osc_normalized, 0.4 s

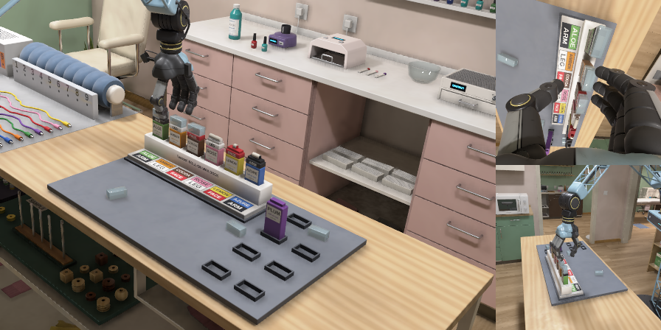R 737 400 1049, 6 4 -100, 85 52 7, 54, tips 0 -39 176, 30 38 178, 0 38 178, -30 38 178. Camera 172 -1129 1692, 43 79 -44, 89 -44 8

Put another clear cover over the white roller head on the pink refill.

[-0.320, -0.189, -0.021, -0.018, 0.007, 0.424, 0.26, 0.000, 0.000, 0.000, 0.000, 0.000, 0.000, 0.000, 0.000, 0.000, 0.000, 0.000, 0.000]
